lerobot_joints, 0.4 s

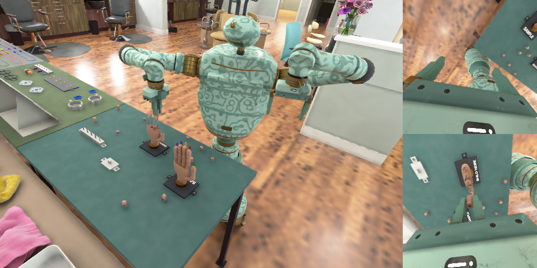R joints 121 70 -100 127 144 -118 28, 370 -305 228, 0 0 -100, -92 38 0, 15. L joints 138 49 -102 112 164 -122 104, 391 222 343, 0 1 -100, 0 -100 -1, 110. Torso joints 333. Base. Camera 1187 72 749, -80 -16 -58, -25 97 7
{"right_j1.pos": 120.8, "right_j2.pos": 70.5, "right_j3.pos": -99.5, "right_j4.pos": 126.5, "right_j5.pos": 143.6, "right_j6.pos": -117.7, "right_j7.pos": 28.1, "right_grip.pos": 14, "left_j1.pos": 138.4, "left_j2.pos": 49.5, "left_j3.pos": -102.3, "left_j4.pos": 112.5, "left_j5.pos": 163.7, "left_j6.pos": -121.9, "left_j7.pos": 104.3, "left_grip.pos": 100, "t1.pos": 332.9, "forward.pos": 0.0, "left.pos": 0.0, "turn_left.pos": 0.0}

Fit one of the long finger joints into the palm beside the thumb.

{"right_j1.pos": 118.9, "right_j2.pos": 71.3, "right_j3.pos": -99.3, "right_j4.pos": 127.0, "right_j5.pos": 141.1, "right_j6.pos": -115.6, "right_j7.pos": 26.6, "right_grip.pos": 11, "left_j1.pos": 138.4, "left_j2.pos": 49.5, "left_j3.pos": -102.3, "left_j4.pos": 112.5, "left_j5.pos": 163.7, "left_j6.pos": -121.9, "left_j7.pos": 104.3, "left_grip.pos": 100, "t1.pos": 332.9, "forward.pos": 0.0, "left.pos": 0.0, "turn_left.pos": 0.0}
